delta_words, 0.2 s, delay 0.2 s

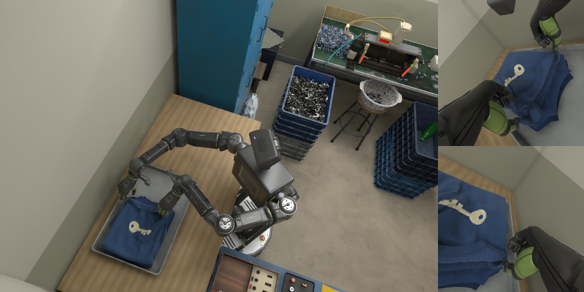R -347 1570 642, 4 100 -1, -71 2 -70, 27, tips 15 27 124, 21 69 125, 4 69 125, -12 69 121, -28 71 109. L -138 1549 572, 2 100 -5, 76 2 65, 36, tips 15 -22 124, 21 -72 125, 4 -72 125, -13 -73 122, -28 -75 109. Base. Camera 2490, 8 84 53, 100 -9 0

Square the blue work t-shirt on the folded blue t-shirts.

R right 5 down 20 near 30 tipaway 7 ccw 2 tipright 4 close 7t500507498i500497500m500498499r500499500l500499500 L left 20 up 6 near 25 tipaway 5 ccw 4 tipright 1 open 2t500501500i500499500m500499500r500499500l500499500
